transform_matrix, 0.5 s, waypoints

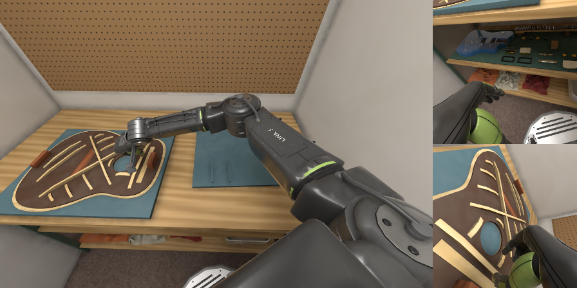R 617 43 948, 37 -21 -91, 51 86 1, 20, tips 15 22 125, 15 72 126, 6 44 74, -10 41 66, -21 39 60. L 146 221 773, -8 -38 -92, -98 -13 14, 96, tips 15 12 123, 21 -106 124, 4 -106 125, -13 -107 122, -28 -104 102. Base. Head -29 46. Camera 92 -38 1440, 61 -33 -72, -48 -88 0
right matrix: -0.775 0.514 0.367 0.617 0.471 0.858 -0.206 0.043 -0.421 0.013 -0.907 0.948; gripper: 0.020; thumb: 0.015 0.022 0.125; index: 0.015 0.072 0.126; middle: 0.006 0.044 0.074; ring: -0.010 0.041 0.066; little: -0.021 0.039 0.060
left matrix: 0.174 -0.981 -0.083 0.146 -0.916 -0.131 -0.379 0.221 0.361 0.142 -0.922 0.773; gripper: 0.096; thumb: 0.015 0.012 0.123; index: 0.021 -0.106 0.124; middle: 0.004 -0.106 0.125; ring: -0.013 -0.107 0.122; little: -0.028 -0.104 0.102
base: 0.000 0.000 0.000
head: -0.500 0.798

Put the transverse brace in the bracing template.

right matrix: -0.776 0.514 0.366 0.618 0.471 0.858 -0.206 0.043 -0.420 0.012 -0.908 1.011; little: -0.021 0.039 0.059
left matrix: 0.174 -0.981 -0.082 0.146 -0.916 -0.131 -0.379 0.221 0.361 0.141 -0.922 0.773
head: -0.498 0.797
